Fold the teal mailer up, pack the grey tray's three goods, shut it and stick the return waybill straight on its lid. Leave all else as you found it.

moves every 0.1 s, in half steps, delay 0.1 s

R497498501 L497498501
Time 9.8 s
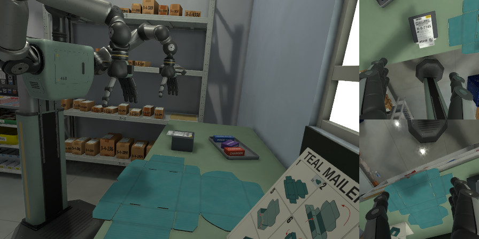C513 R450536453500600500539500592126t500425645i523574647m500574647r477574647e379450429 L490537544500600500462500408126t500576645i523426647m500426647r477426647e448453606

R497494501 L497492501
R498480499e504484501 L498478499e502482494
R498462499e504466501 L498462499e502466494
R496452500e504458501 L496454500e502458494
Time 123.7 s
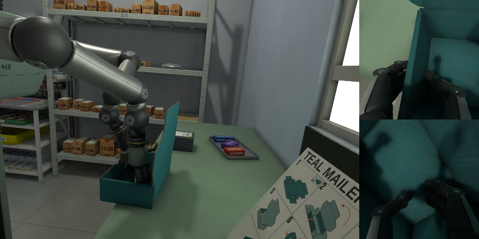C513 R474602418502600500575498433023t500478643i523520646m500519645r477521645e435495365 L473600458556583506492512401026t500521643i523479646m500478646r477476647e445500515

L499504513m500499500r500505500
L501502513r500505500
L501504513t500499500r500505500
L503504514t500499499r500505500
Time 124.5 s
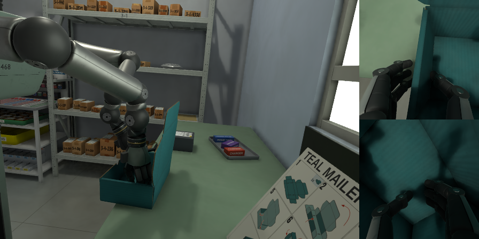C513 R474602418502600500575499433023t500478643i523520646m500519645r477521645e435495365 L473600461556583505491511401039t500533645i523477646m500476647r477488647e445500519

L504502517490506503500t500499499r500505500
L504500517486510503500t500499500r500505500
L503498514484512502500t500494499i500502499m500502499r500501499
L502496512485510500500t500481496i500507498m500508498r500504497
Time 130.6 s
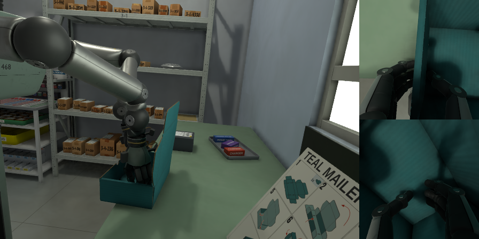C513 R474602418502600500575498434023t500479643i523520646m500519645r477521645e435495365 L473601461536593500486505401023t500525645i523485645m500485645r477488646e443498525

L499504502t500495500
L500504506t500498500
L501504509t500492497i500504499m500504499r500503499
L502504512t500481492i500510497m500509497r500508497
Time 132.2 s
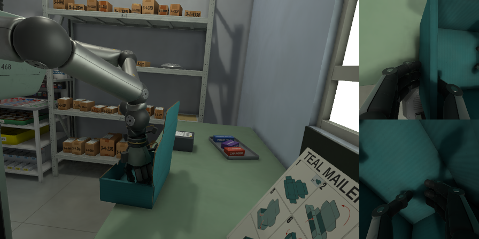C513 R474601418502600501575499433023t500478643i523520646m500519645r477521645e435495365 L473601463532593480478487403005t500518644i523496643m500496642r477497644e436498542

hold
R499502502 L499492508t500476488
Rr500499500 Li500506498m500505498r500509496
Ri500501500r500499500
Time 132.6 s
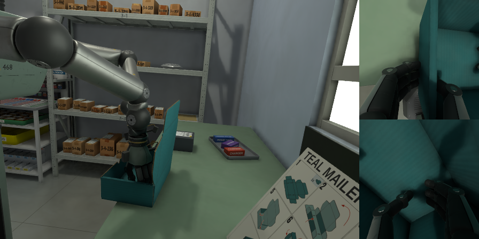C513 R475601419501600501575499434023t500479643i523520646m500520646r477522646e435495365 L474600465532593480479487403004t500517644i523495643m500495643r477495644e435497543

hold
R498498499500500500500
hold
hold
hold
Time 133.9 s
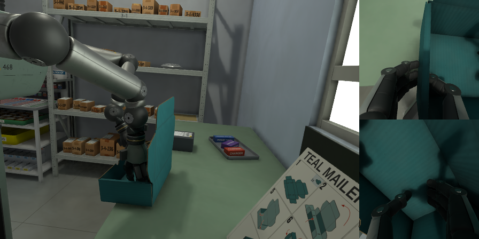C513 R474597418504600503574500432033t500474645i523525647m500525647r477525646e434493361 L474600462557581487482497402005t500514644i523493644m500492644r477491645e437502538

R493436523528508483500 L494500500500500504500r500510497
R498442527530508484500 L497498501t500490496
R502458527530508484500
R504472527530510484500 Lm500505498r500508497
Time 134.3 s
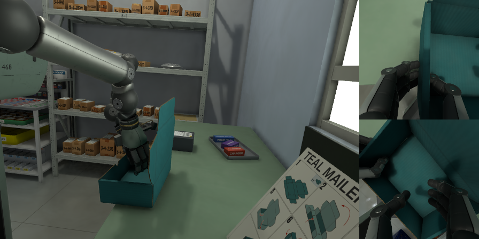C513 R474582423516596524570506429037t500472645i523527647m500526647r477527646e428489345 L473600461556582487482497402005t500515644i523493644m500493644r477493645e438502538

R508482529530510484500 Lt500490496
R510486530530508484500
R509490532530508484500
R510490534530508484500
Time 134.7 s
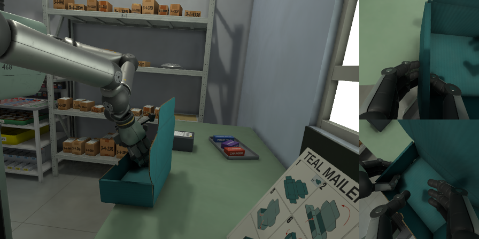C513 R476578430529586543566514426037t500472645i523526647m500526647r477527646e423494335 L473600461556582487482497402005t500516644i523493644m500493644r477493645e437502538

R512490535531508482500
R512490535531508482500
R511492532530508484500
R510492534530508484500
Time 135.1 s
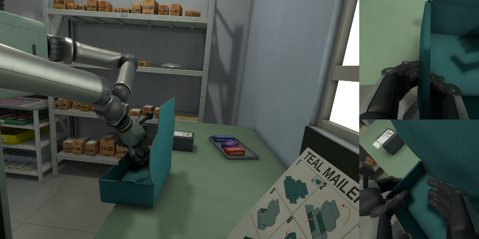C513 R479575438542570558564523426037t500472645i523526647m500526647r477527646e418504330 L473600461556582487482497402005t500516644i523493644m500493644r477493645e437502538

R512492535531510482500
R511492532528508483500
R505494519517504490500
R500496506508502497500
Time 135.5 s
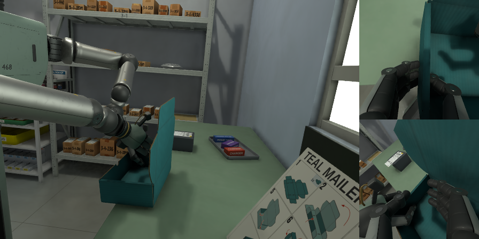C513 R482573446553550569562532429037t500472645i523526647m500526647r477527646e415515329 L473600461556582487482497402005t500516644i523493644m500493644r477493645e437502538

hold
hold
Lt500491497m500505498
hold
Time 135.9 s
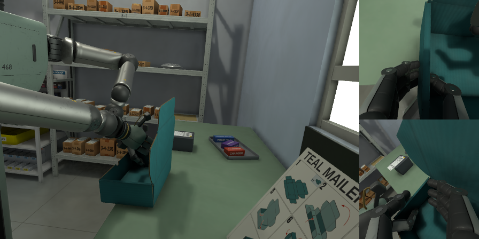C513 R483573447554547570562534429037t500472645i523526647m500526647r477527646e414516329 L473600461556582487482497402005t500516644i523493644m500493644r477493645e437502538

hold
R499498502 L496498500
Lt500490496i500506497m500506497r500509496
hold
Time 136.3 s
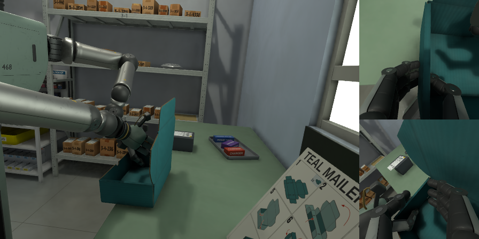C513 R483573447554547570562534429037t500472645i523526647m500526647r477527646e414516329 L473600461556582487482497402005t500516645i523493644m500493644r477494645e437502538

hold
R509502516t500503500i500496500m500497500r500497500 L498500499
R519506533t500506500i500493500m500493500r500494500
R523508539t500510500i500490500m500490500r500491500e532496543 Lt500491497i500506498m500505498r500508497
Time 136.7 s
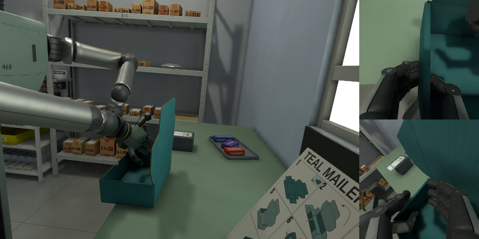C513 R484573448554547570562534429036t500472645i523526647m500526647r477526646e415517330 L473600461556582487482497402005t500516645i523493644m500493644r477494645e437502538

R524508537t500511500i500489500m500489500r500489500e536484545 Lr500507497
R519508533t500511500i500495500m500493500r500489500e532482543
R514510529499502497500t500504500i500495500m500495500r500495500e528484539 Lt500491497
R509512521t500504500i500496500m500496500r500496500e522488532
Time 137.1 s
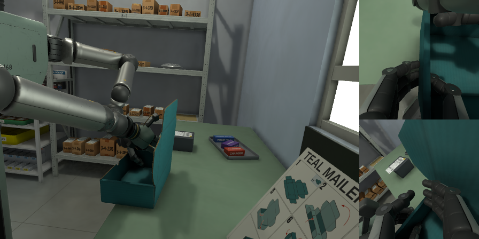C513 R489575457554547570562534429014t500483645i523515647m500515647r477515647e422515340 L473600461555582487482497402005t500517645i523494645m500494644r477494645e437502538

R505514515500500500500t500502499i500498499m500498499r500499499e516494526
R500516504t500506498i500497499m500497499r500497499e509498516
R497520497t500510496i500495498m500495498r500495498e504500510
R494524493t500511496i500494498m500494498r500495499 Lt500491497i500505498m500503499r500505499
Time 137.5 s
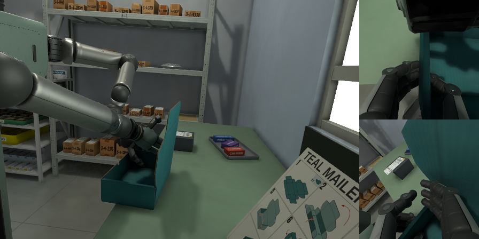C513 R491578460555546569562533429006t500487644i523512646m500511646r477510645e425512345 L473600462555582487482497402005t500517645i523494645m500494644r477495644e437502538

R491532494 Lt500490496m500504498
R488538493i500497499m500496499 Lt500489496i500506497
R487542495t500493503i500504502m500502501r500508504 Lm500505498r500506498
R484542496m500502501r500511505
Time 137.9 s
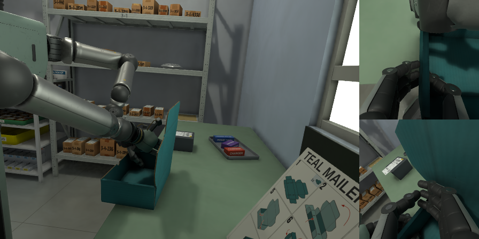C513 R492579459556545570562533429000t500495641i523506644m500509645r477501642e425513345 L473600462555582488482497402005t500517645i523494645m500494644r477495645e438502538

R481536499t500494503r500514506 Lr500505499
R481520503r500516507
R481500503r500518507
R478486491r500518507
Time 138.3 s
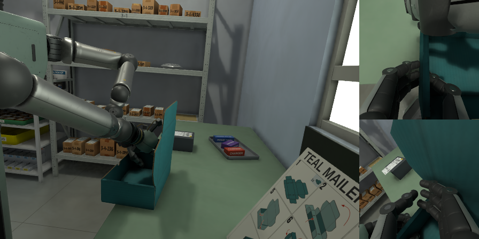C513 R492579459556546570562533429004t500488645i523510646m500510646r477503643e426513345 L473600462555582488482498402005t500517645i523494644m500494644r477495645e438502538

R477474471r500515505
R473470448r500511503
R471472439r500499500
R478484459r500492498
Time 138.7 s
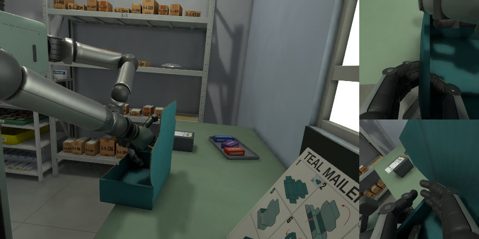C513 R487575454555547569562533429005t500488645i523510646m500510646r477520649e423509338 L473600462555582487482497402005t500517646i523495644m500495644r477495645e437502538

Rr500491497
Rr500493498 Lr500506497
hold
hold
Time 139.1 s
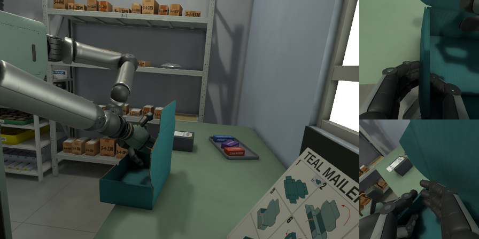C513 R485573449555547569562533429005t500488645i523510646m500510646r477512647e420507333 L473600461555582487482497402005t500517646i523495644m500495644r477495645e437502538

hold
R498488499 L498488499t500484494i500507497m500506497r500508497
R500478496500502500500 L500478500t500483493i500508497m500507497
R505482472500508504500 L512482503501498498500t500482492i500508496r500509496
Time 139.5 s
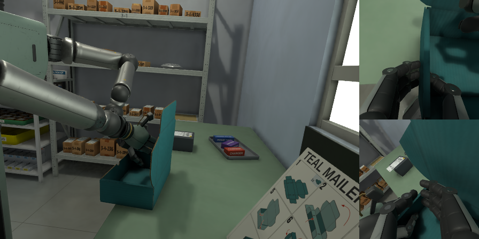C513 R485572449555547570562533429005t500488645i523510646m500510646r477510647e420507333 L473599461555582487482497402005t500517646i523495644m500495644r477495645e437501538

R511492446503514510500 L525492503501494498500r500510496
R516494433502516512500 L533496503501492498500
R519494432502516512500 L540496503501492498500
R519494432502516512500e481478473 L545496505501492498500
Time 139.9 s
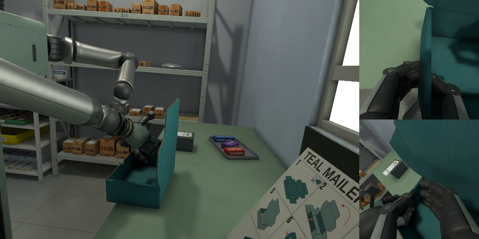C513 R488570439558549565553537424005t500488645i523510646m500510646r477510647e416504327 L478597462556582490485498401004t500517645i523496644m500495644r477495645e438500537

R515496435502516512500e480484475 L546498508499492497500
R515496435502516512500e481484477 L549502507499492497500
R515496435501518513500e482486480 L547506506501492498500
R518494434502518512500 L545506505501492496500
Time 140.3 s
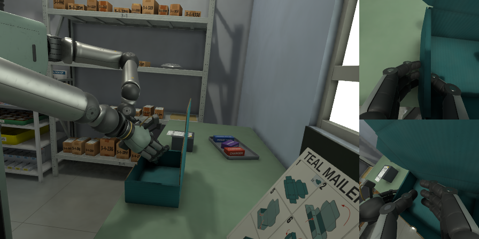C513 R492569424561554559540543419005t500488645i523510646m500510646r477510647e411500321 L489597464558581493491499400004t500517645i523496644m500495644r477495645e439500535

R518494434502516512500 L543506506501492496500
R517496436502516512500 L535506505501494498500
R515494441502516512500 L526506504501494498500
R509496462 L516504504
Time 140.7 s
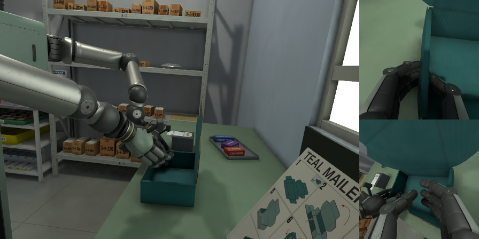C513 R496569409563558551525547416005t500488645i523510646m500510646r477510647e406498316 L498599465559581497496500400004t500517645i523495644m500495644r477495646e441501531

Lt500483493m500508496r500511495
hold
hold
hold
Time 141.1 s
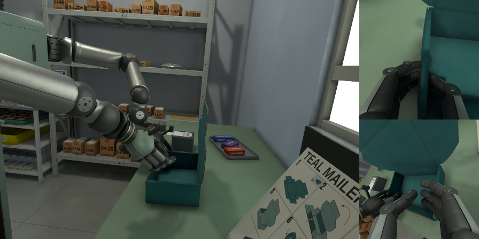C513 R498568404563560549521548415005t500488645i523510646m500510646r477510647e405497315 L500600465559581499497500400004t500517645i523495644m500495644r477495645e441502530

hold
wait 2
R469500481501524513500 Lt500491497i500504498m500504498r500506497
R441500459503548529500 Lt500499500i500501500m500501500r500501500
R429500452504556534500 Lt500501500i500499500m500499500r500499500
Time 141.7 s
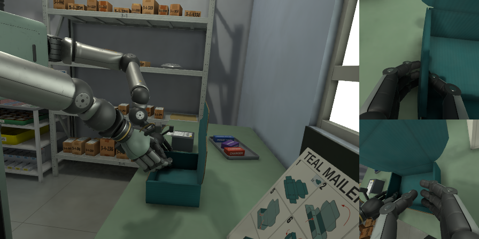C513 R494569401564565542506550414005t500488645i523510646m500510646r477510647e404496314 L500600465559581499497500400005t500517646i523495644m500495644r477495645e441502530

R429504452504556534500e498474499 L498494499r500499500
R431502453504556534500e509468506 L498462499t500500499i500499500m500499500r500499500
R433502452503556536500e516470513 L501424498t500501500i500499500m500499500r500499500
R431502451503556536500e519472516 L506408507497494497500t500504499i500495500m500495500r500495500e500450511
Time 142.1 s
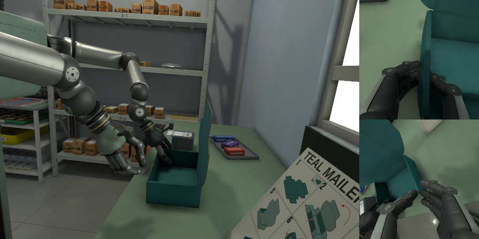C513 R479570390558579519459549423005t500488645i523511646m500510646r477510647e402491312 L500594465559581499498500400009t500520646i523494644m500493644r477493646e441500531

R430504448503558536500e519476516 L513412520493486495500t500508499i500488501m500488501r500486500
R432502449501558535500e516474515 L534440544484468487500t500510499i500485502m500485502r500480500
R437502453502552533500e514474514 L551472568475452481500t500509499i500488502m500488502r500487501
R459500473500532522500e509478510 L556488576470444477500t500502500i500492501r500495501
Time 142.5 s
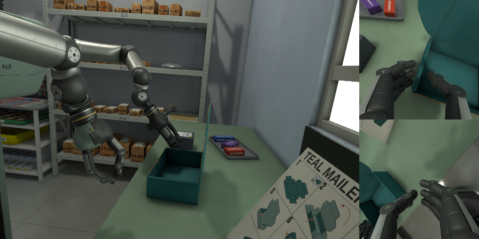C513 R464571378540591500421535450005t500488645i523511646m500510646r477510647e404485314 L506579472565576503515491401029t500528645i523482646m500481646r477478646e440492535

R484500491499512508500 L557488574468442477500t500498500
L547490571468444477500t500496500m500498500
L546484568468444477500
L541484566468444478500
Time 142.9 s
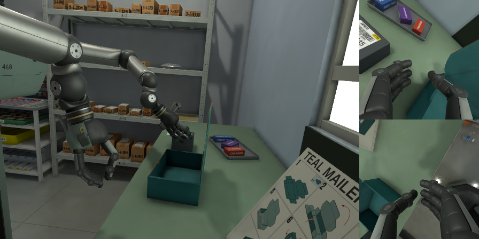C513 R461571375534594496414530458005t500488645i523511646m500510646r477510647e405483315 L518577488573566516550464421033t500527645i523476646m500477646r477476647e436497541

L537484564468444478500
L533484563467446480500
L529484561467444480500
L524484559467444480500
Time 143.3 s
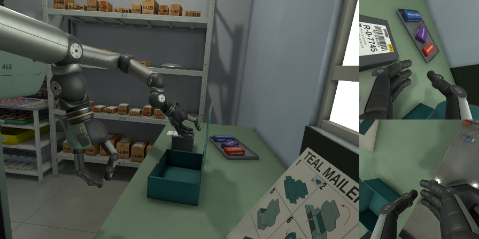C513 R461571375534594496414530458005t500488645i523511646m500510646r477510647e405483315 L527573503573561531568439460033t500526645i523476646m500476646r477476647e435502542

L521484556466444482500
L517484554466444482500
L513484555466444482500
L508486555465444484500
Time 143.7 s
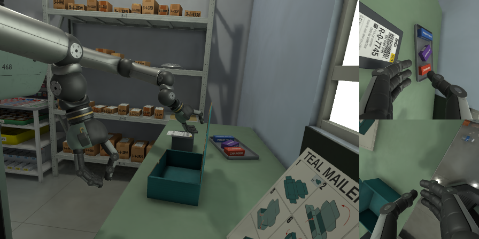C513 R461571375534594496414530458005t500488645i523511646m500510646r477510647e405483315 L531570516565561546566425507033t500526645i523476646m500476646r477476647e436507540

L504488553465444484500
L500490554465444484500
L497490551465444484500
L493492551467442485500
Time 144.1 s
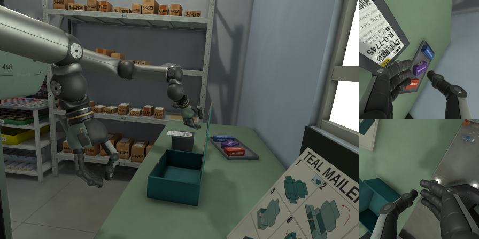C513 R461571375534594496414530458005t500488645i523511646m500510646r477510647e405483315 L532568528551567553544426551033t500526645i523476646m500476646r477476647e437510536

L488494551467442487500
L484496550467444487500
L482496551468444487500
L480500544472450489500e509474495
